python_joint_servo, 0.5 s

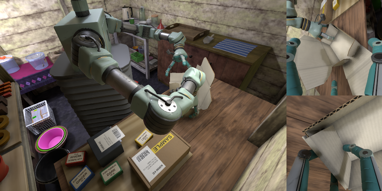R joints 67 53 -83 105 104 -99 64, 463 -291 845, 0 0 -100, 95 32 0, 43, tips 0 -27 147, 30 17 147, -24 14 147. L joints 65 25 -73 83 134 -66 16, 509 -57 955, -16 -83 -53, -80 42 -42, 142, tips 0 95 138, 83 -48 138, -82 -47 138. Torso joints 396. Base. Camera 203 -729 1435, 6 73 -68, 99 -15 -6
right.servo_j([1.170, 0.920, -1.449, 1.827, 1.812, -1.733, 1.122])
right.gripper.move(0.043)
right.move_thumb(0.000, -0.027, 0.147)
right.move_index(0.030, 0.017, 0.147)
right.move_middle(-0.024, 0.014, 0.147)
left.servo_j([1.138, 0.444, -1.283, 1.444, 2.331, -1.151, 0.279])
left.gripper.move(0.142)
left.move_thumb(0.000, 0.095, 0.138)
left.move_index(0.083, -0.048, 0.138)
left.move_middle(-0.082, -0.047, 0.138)
torso.move(0.396)
base.move(0.000, 0.000, 0.000)

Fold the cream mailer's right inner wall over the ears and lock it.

right.servo_j([1.116, 0.973, -1.395, 1.832, 1.796, -1.619, 1.045])
right.gripper.move(0.037)
right.move_thumb(0.000, -0.025, 0.147)
right.move_index(0.029, 0.017, 0.147)
right.move_middle(-0.016, 0.009, 0.147)
left.move_thumb(0.000, 0.096, 0.138)
